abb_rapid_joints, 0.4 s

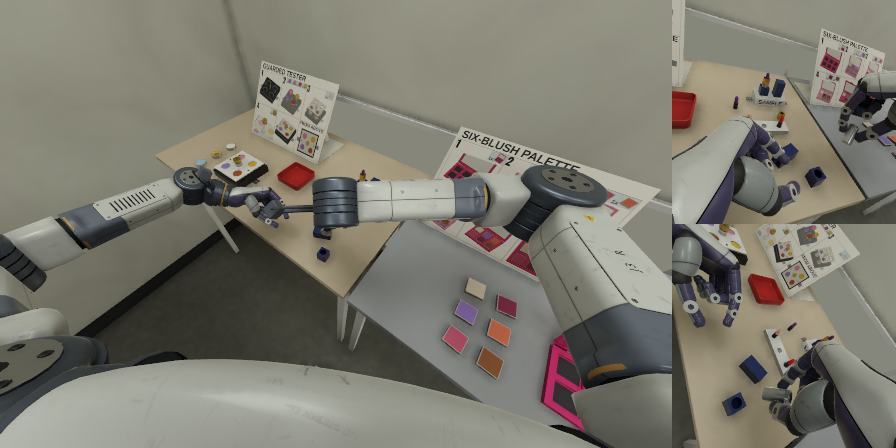R joints 82 11 -90 114 45 -92 89, 452 81 151, 1 -1 -100, 98 21 0, 5, tips 15 33 124, 16 62 125, 6 44 66, -10 41 59, -21 41 53. L joints 48 68 -65 95 139 -50 -17, 481 222 121, -40 -72 -57, -88 48 0, 12, tips 15 -28 124, 15 -66 126, 7 -44 74, -10 -40 66, -21 -39 59. Torso joints 738. Base. Head 9 52. Camera 124 12 593, 61 9 -79, 15 -99 0
T_ROB_R: MoveAbsJ [81.8,10.8,-90.4,113.7,44.7,-92.3,89.1], vmax, fine, tool0;
T_ROB_R: g_MoveTo 4.7;
T_ROB_R: Set_thumb [15.5,33.4,123.9];
T_ROB_R: Set_index [15.7,62.3,125.4];
T_ROB_R: Set_middle [6.3,44.0,65.8];
T_ROB_R: Set_ring [-10.2,41.5,58.8];
T_ROB_R: Set_little [-21.3,40.8,53.3];
T_ROB_L: MoveAbsJ [47.7,68.2,-64.6,95.0,138.9,-49.7,-16.6], vmax, fine, tool0;
T_ROB_L: g_MoveTo 12.0;
T_ROB_L: Set_thumb [14.8,-28.1,124.1];
T_ROB_L: Set_index [14.9,-66.3,125.8];
T_ROB_L: Set_middle [6.6,-44.0,73.8];
T_ROB_L: Set_ring [-9.8,-40.2,66.1];
T_ROB_L: Set_little [-21.1,-39.2,59.4];
Set_torso [738.2];
Set_base [0.0,0.0,0.0];
Set_head [8.8,52.0];

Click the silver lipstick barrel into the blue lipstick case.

T_ROB_R: MoveAbsJ [84.8,2.3,-97.1,107.9,44.3,-94.9,78.5], vmax, fine, tool0;
T_ROB_R: g_MoveTo 0.0;
T_ROB_R: Set_thumb [16.1,38.3,122.5];
T_ROB_R: Set_index [16.3,57.5,124.1];
T_ROB_R: Set_middle [6.2,44.0,65.8];
T_ROB_R: Set_ring [-10.4,41.7,58.6];
T_ROB_R: Set_little [-20.8,40.7,53.2];
T_ROB_L: MoveAbsJ [47.7,68.2,-64.6,95.0,138.9,-49.6,-16.6], vmax, fine, tool0;
T_ROB_L: g_MoveTo 12.4;
T_ROB_L: Set_thumb [14.8,-27.9,124.8];
T_ROB_L: Set_index [14.7,-66.6,125.8];
T_ROB_L: Set_middle [6.5,-43.2,73.5];
T_ROB_L: Set_ring [-9.9,-39.5,65.5];
T_ROB_L: Set_little [-20.8,-39.1,59.4];
Set_base [-0.1,-0.1,0.0];
